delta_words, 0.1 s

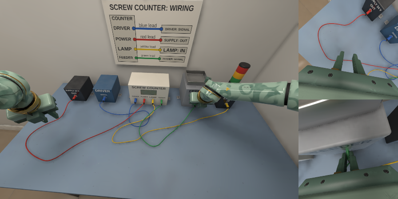R 255 503 457, 3 88 48, 100 0 -6, 10. L -384 389 278, -18 94 29, 86 0 51, 27. Base. Head 4 46. Camera 558, 0 72 69, 100 0 0

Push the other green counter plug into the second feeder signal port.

R near 2 tipaway 0 open 16 L right 0 B500500500
